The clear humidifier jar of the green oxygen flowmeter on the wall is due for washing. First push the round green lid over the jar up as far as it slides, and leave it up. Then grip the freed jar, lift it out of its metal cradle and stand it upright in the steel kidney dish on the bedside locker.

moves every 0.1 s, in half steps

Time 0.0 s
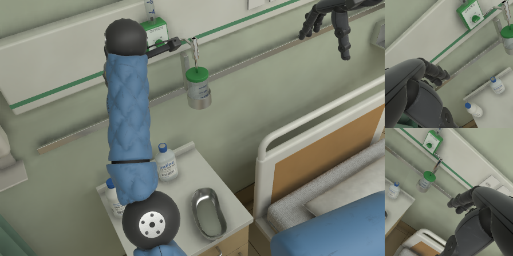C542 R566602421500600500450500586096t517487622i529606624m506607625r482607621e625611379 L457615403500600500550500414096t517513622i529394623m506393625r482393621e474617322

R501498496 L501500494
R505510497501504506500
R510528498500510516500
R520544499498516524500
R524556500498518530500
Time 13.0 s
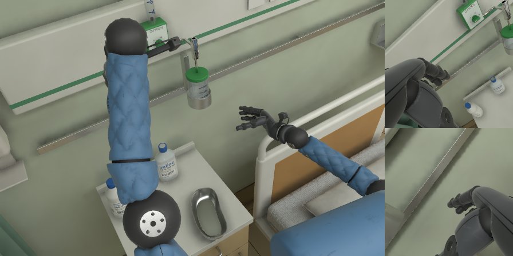C542 R525713482402512518520518596096t517487622i529606623m506607625r482607621e622719395 L457615403500600500550500414096t517513622i529394623m506393625r482393621e474617323

R467498491
R475498492
R484496496
R493496495
hold
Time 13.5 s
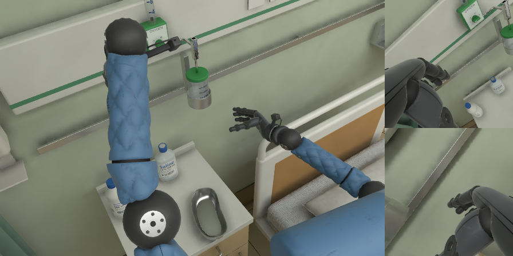C542 R520713481402513518520518596096t517487622i529606623m506607625r482607621e617720396 L457615403500600500550500414096t517513622i529394623m506393625r482393621e474617323

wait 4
R500498498
R502498498
hold
hold
R496466497501502494500
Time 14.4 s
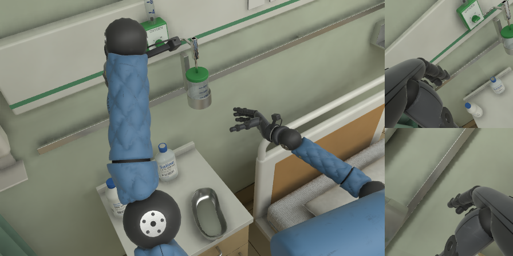C542 R521713481402513518520518596096t517487622i529606623m506607625r482607621e617720396 L457615403500600500550500414096t517513622i529394623m506393625r482393621e474617323

R496434501504504486500
R493408503507502481500
R491398505508502477500
R489388504508504477500
R487390504508506477500
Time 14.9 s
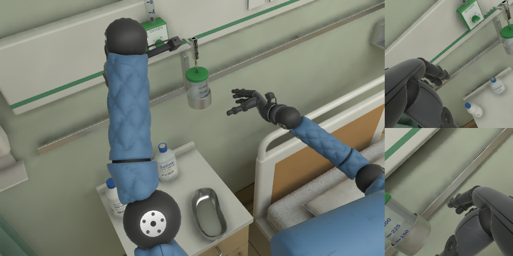C542 R519693483406526521525510596096t517487622i529606623m506607625r482607621e614707404 L457615403500600500550500414096t517513622i529394623m506393625r482393621e474617323

R481392503508510477500
R479398505507512479500
R477418505504510486500
R479442505
R488468502500502498500
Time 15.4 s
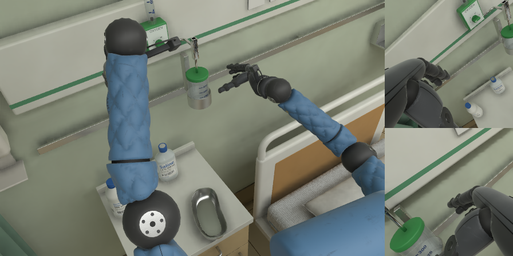C542 R514668486414540531534500594096t517487622i529606623m506607625r482607621e602691410 L457615403500600500550500414096t517513622i529394623m506393625r482393621e474617323

hold
hold
hold
R477500505t500502501i500498501m500497500r500497500
R454504513t500504501m500499500r500496500
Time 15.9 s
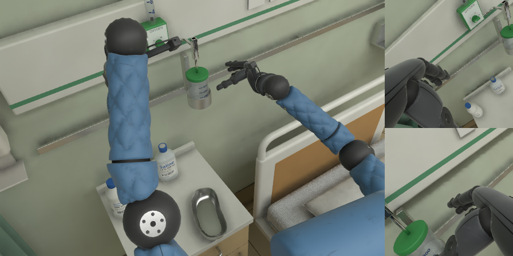C542 R512667487414541531534500594096t517488622i529606624m506606625r482606621e600689410 L457615403500600500550500414096t517513622i529394623m506393625r482393621e474617322

R435506519t500514504i500492503m500496501
R430506520t500502501i500498501m500497500
R437506519e434468492
R447504516e447462492
R460502512e459462492
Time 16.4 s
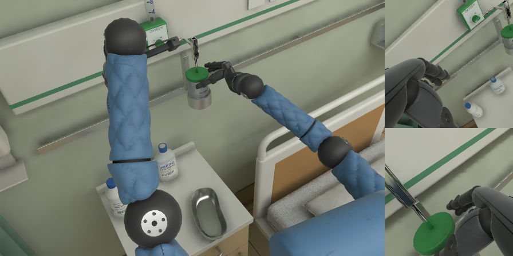C542 R495670493414541531534500594093t517492623i529601625m506602625r482603621e584682409 L457615403500600500550500414096t517513622i529394623m506393625r482393621e475617323

R471500506e467468493
R486498502e479480495
hold
hold
hold
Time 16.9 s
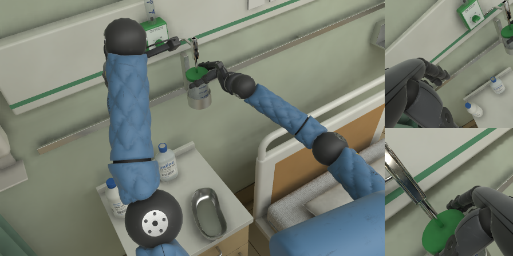C542 R491670494414541531534500594093t517492623i529601625m506602625r482603621e580678408 L457615403500600500550500414096t517513622i529394623m506393625r482393621e475617323

hold
Rt500504500i500499500m500497500r500497500
Rt500510500i499493500m500492500r501492500
Rt500511500i499490499m500488500r501488500
Rt500505500m500495500r500495500
Rt500499500i500500499m500495500r500495500
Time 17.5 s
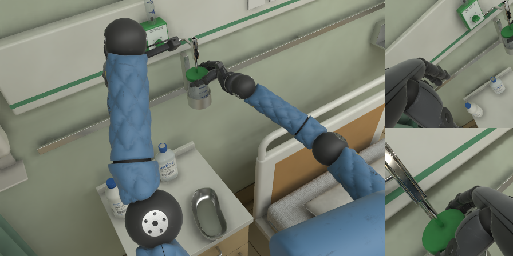C542 R490670494414541531534500594076t517500623i528592625m506592625r483593621e580678408 L457615403500600500550500414096t517513622i529394623m506393625r482393621e475617323

Rt500509501i500500501m500499500r500496500
R503496496t501521500i500493501m500495500
Rt501532499i499486501m500493500
R502494498t502534497i499484500m500492499
R504482499t503531497m500492499r500499500
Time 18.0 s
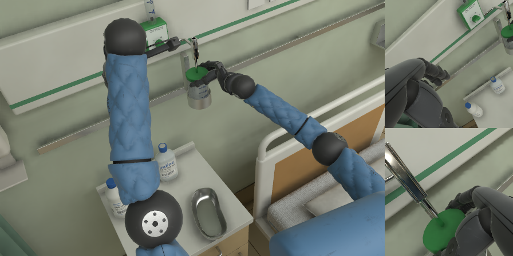C542 R490670494414541531534500594071t516503624i528592625m506591625r484589621e580678408 L457615402500600500550500414096t517513622i529394623m506393625r482393621e475617323

R504466501t503527498i499486500r500498500
R504452499t504524499i499488501m500493500
R504448499t504522499i499490500m500495500r500499500
R504446499t504520500i499492501m500496500
R504448499t504518500i499492500
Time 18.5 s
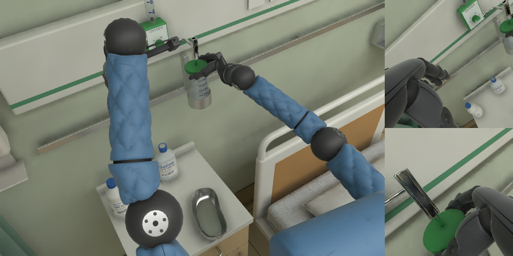C542 R490661494414541531534501594072t515503624i528591625m506590625r484588621e578671407 L457615403500600500550500414096t517513622i529394623m506393625r482393621e475617323

R504454499t504517500i499493500m500497500
R504462499
R505474497t504517500
Rt505516501i499495501m500498500
Rt506515501
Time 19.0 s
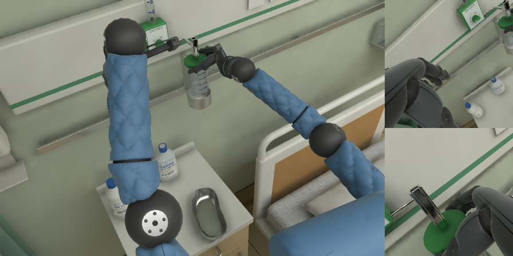C542 R490656494415542531534500594072t514502623i528591625m506590625r484587621e576667407 L457615403500600500550500414096t517513622i529394623m506393625r482393621e475617323

Rt506514501i499496501
Rt505512501
R505486497t502504500i500498500m500499500
R505490497t500499500i500501500m500501500r500501500
R505492497t500499500m500502500r500502500
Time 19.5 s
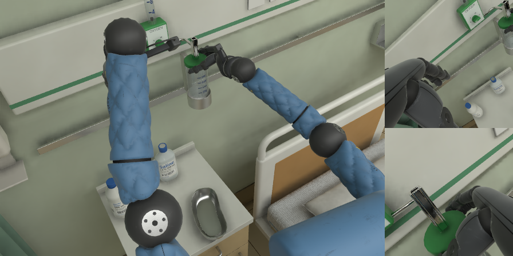C542 R490655494414541531534500594074t513500623i528592625m506590625r484587621e576667407 L457615403500600500550500414096t517513622i529394623m506393625r482393621e475617323

R505494497t501499500i500502500m500503500r500503500
R503500496t501499500i500503500m500503500r500503500
R503506496t501496500i501506500m500507500r499507500
R501518496t503492500i501510499m500511500r499510500
R501532496t503492500i501507499r499510500
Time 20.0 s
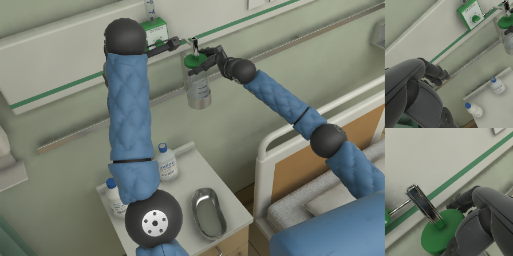C542 R491658494414541531534500594093t515492623i529602625m506601625r483598621e577669407 L457615403500600500550500414096t517513622i529394623m506393625r482393621e475617323

R501548494t502496500r499508500
R503558494
R503560496
R501552496
R501540496
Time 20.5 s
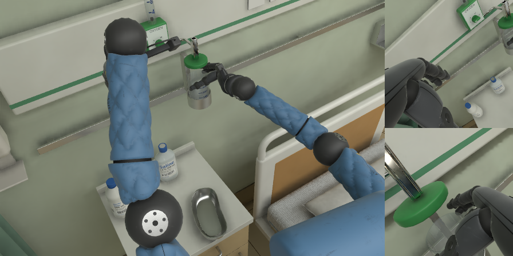C542 R491673494414541531534500594096t517490623i529603624m506603625r482603621e581678408 L457615403500600500550500414096t517513622i529394623m506393625r482393621e475617323

R501530496
R501516496
hold
hold
Rt500508501i499493500m500495500r500495500
Rt500514501i499488500m500489500r501490500
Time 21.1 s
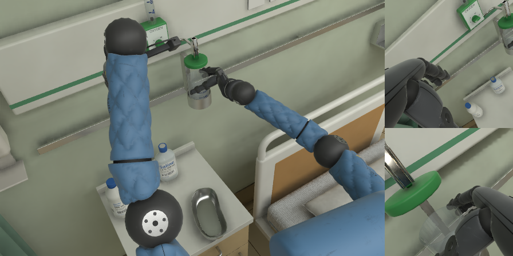C542 R491676494414541531534500594089t517494624i528598625m506601625r483601621e581681408 L457615403500600500550500414096t517513622i529394623m506393625r482393621e475617323

Rt500514500i499488500m500488500r501489500
Rt500510500i499490500m500488500r501489500
Rt500502500i500498500m500499500
Rt501512501i500494501m500499500
Rt502526499i499488500m500497499
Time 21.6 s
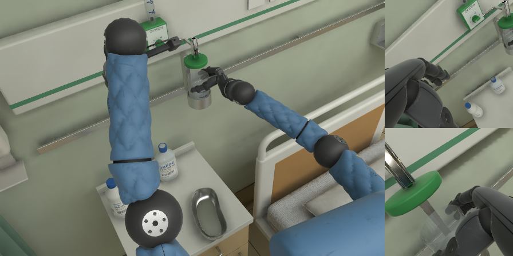C542 R490676494414541531534500594069t517505624i527589625m506591625r484588621e581681408 L457615403500600500550500414096t517513622i529394623m506393625r482393621e475617323

Rt502533497i499483500m500493500
R503488496r500495500
R503474496t502534495i498479498m500490499
R503460496
R503452496r500495500
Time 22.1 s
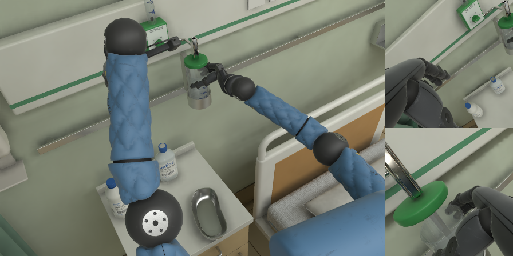C542 R490672494414541531534500594066t516506624i527588625m506589625r484588621e581678408 L457615403500600500550500414096t517513622i529394623m506393625r482393621e475617323

R503452496
R503458496
R501472496
R499484494
hold
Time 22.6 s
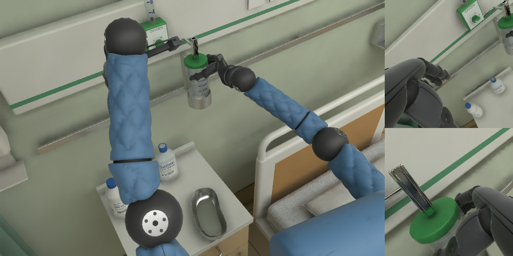C542 R491664494414541531534500594066t516506624i527587625m506589624r484588621e579673408 L457615403500600500550500414096t517513622i529394623m506393625r482393621e475617323

hold
hold
R503498496
hold
R503498496
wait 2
Rt504534495i499481499
hold
R505498493
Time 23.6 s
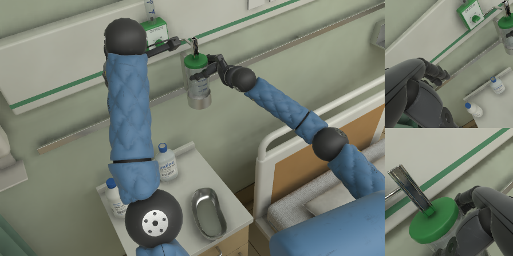C542 R491664494414541531534500594066t516506624i527588625m506589624r484588621e579673408 L457615403500600500550500414096t517513622i529394623m506393625r482393621e475617323

R526496486
R552496479500498500500e553532512
R579496471500492500500e581540516
R590500463500486500500e605538512
R582518450500478500500t504532495m500492499
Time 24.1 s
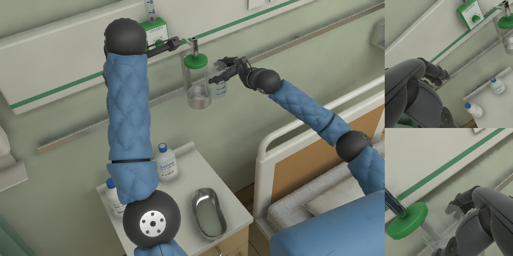C542 R508665487412541525528500596066t517506624i527588625m506589624r484588621e598681411 L457615403500600500550500414096t517513622i529394623m506393625r482393621e474617323

R562536436500470500500
R529554427500466500500
R501566425500466500500t502529497i499483499m500493500
R481572426500468500500t502526497i499485499
R472574427500468500500t502523498i499487499m500495500r500497500
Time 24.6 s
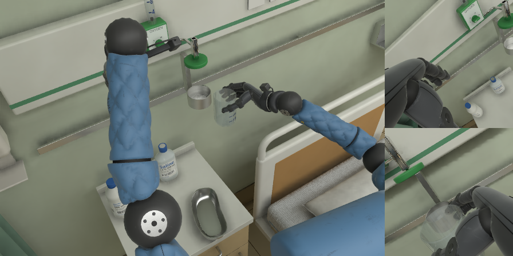C542 R511682468409541499499500600066t517506624i527588625m506589625r484587621e618692409 L457615403500600500550500414096t517513622i529394623m506393625r482393621e474617323

R468574429500468500500t502522499
R470574429500468500500t501520499i499488500m500496500
R470572429500468500500t501519499i499489500
R470572431500468500500
R468574430500468500500t501522499i499488500
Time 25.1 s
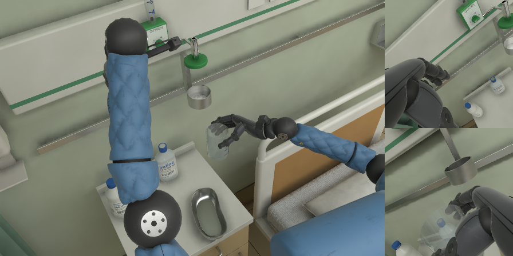C542 R503703449413541472469500595067t517505624i527588625m506589625r484587621e621701405 L457615403500600500550500414096t517513622i529394623m506393625r482393621e474617323

R468574430500470500500i499487500m500495500
R470574431500480500500i499487500
R472576431t502524498i499486500m500494499
R474582433500498500500t502526498
R477584438t502527497i499485499
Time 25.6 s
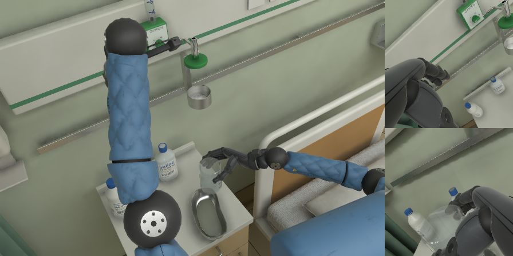C542 R495725431417541461458500591067t517505624i527588625m506589625r484587621e619712401 L457615403500600500550500414096t517513622i529394623m506393625r482393621e474617323

R481584451
R486582461 L501500494
R491570476t502526498
R496552487t502524498i499486500
R499526494t502523499i499487500m500495500
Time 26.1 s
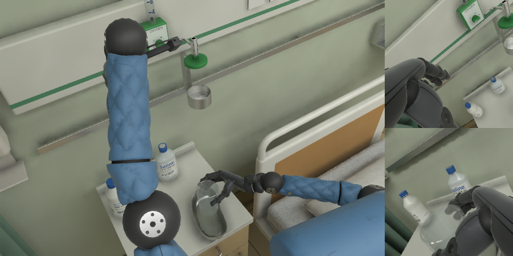C542 R492744424417541461458500591067t517506624i527588625m506589624r484587621e616722394 L457615403500600500550500414096t517513622i529394623m506393625r482393621e474617323

Rt502522499r500497500
Ri499487500
Rt502524498i499486500m500494500
Rt502528497i499484499m500493499r500496500
Rt502530496i499483499
R498494498i499483499
Rt503528497i499484499r500496500
Rt503526498i499485500m500494500r500496500
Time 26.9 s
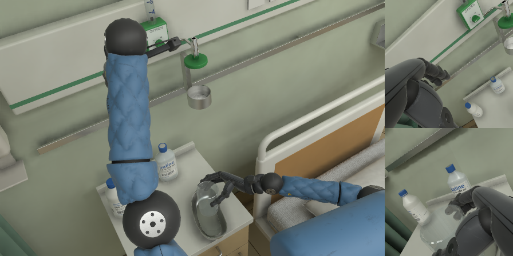C542 R492744424417541461458500591066t516506624i527588625m506589624r484587621e616723394 L457615403500600500550500414096t517513622i529394623m506393625r482393621e474617323

R500496498t502525498i499486500
Rt502523498i499487500m500495500r500497500
Rr500497500
R499508496t502524498r500497500
R497526495
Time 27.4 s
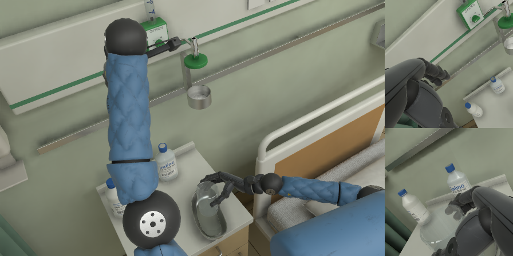C542 R492746424417541461458500591067t517506624i527588625m506589625r484588621e615723394 L457615403500600500550500414096t517513622i529394623m506393625r482393621e474617323

R495540495
R497542495
R497540495
R499534496
R500526498
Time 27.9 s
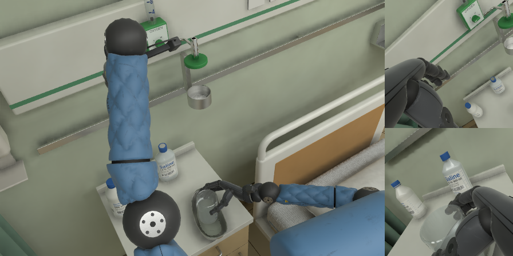C542 R491756424417540461458500591067t517506624i527588625m506589625r484588621e613724393 L457615403500600500550500414096t517513622i529394623m506393625r482393621e474617323

R502520498
R501510496
R501504496
hold
hold
Rt500518499i500489500m500495500
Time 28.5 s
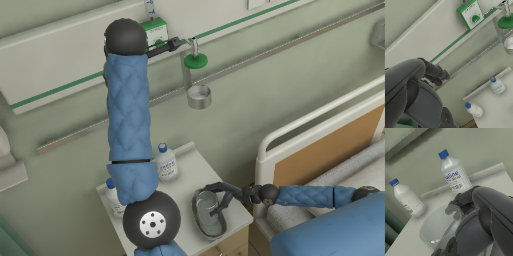C542 R491759424417540462458499591067t518506624i527588625m506589625r484587621e612723394 L457615402500600500550500414096t517513622i529394623m506393625r482393621e474617323

R501500494t500506500i500496500m500498500r500499500
Rt500499500i500501500m500501500r500501500
R501498496t500499500i500502500m500502500r500502500
R501496496t500499500i500502500m500502500r500502500
Rt500499500i500502500m500503500r500503500
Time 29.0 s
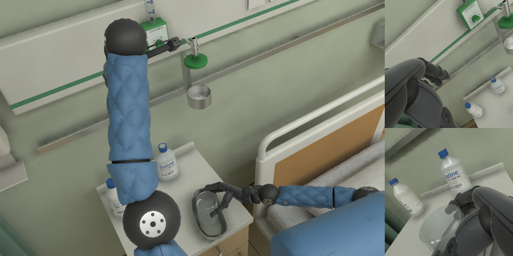C542 R491759424417541461458500591071t517503624i528590625m506591625r484589621e612724394 L457615403500600500550500414096t517513622i529394623m506393625r482393621e474617323

R501494496t500494500i501505500m500506500r499506500
R503490496t500489500i501511500m500511500r499510500
R512478502t500489499i501511500m500510500r499510500
R525462508r499508500
R536440514
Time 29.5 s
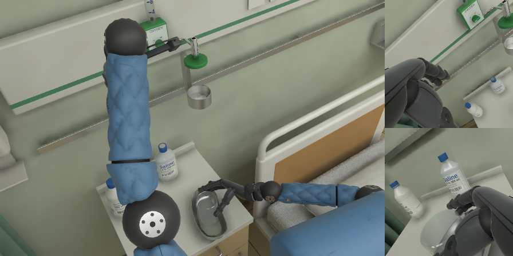C542 R494755425417541462458500591095t517491623i529603625m506603625r483601621e615722394 L457615403500600500550500414096t517513622i529394623m506393625r482393621e474617323

R542424514
R540412514
R533406511
R525414508
R518432505
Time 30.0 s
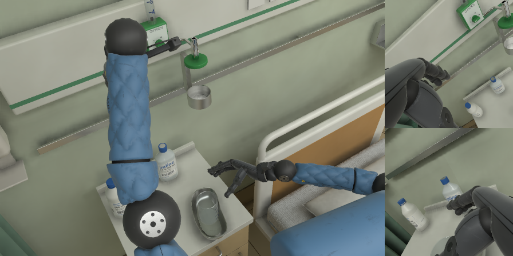C542 R504733430417541462458500591095t517490623i529601625m506603625r482603621e627712398 L457615403500600500550500414096t517513622i529394623m506393625r482393621e474617323

R510460501
hold
hold
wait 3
R499498496
R499498494
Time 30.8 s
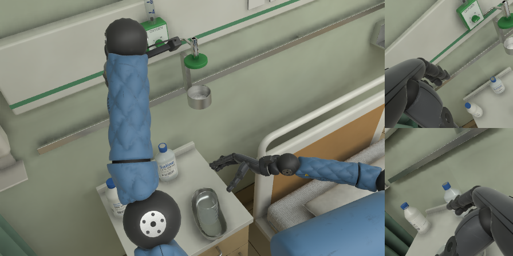C542 R505729430417541461458500591095t517490623i529601625m506603625r482603621e628710399 L457615403500600500550500414096t517513622i529394623m506393625r482393621e474617323

hold
R499498496
hold
hold
hold
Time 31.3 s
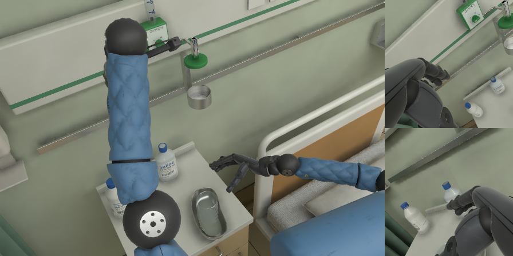C542 R505729430417541461458500591095t517490623i529601625m506603625r482603621e628710399 L457615403500600500550500414096t517513622i529394623m506393625r482393621e474617323

hold
hold
hold
hold
hold
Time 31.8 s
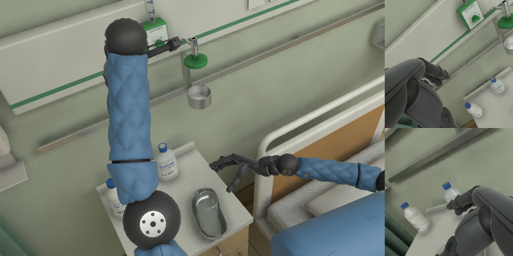C542 R505729430417541461458500591095t517490623i529601625m506603625r482603621e628710399 L457615403500600500550500414096t517513622i529394623m506393625r482393621e474617323

done
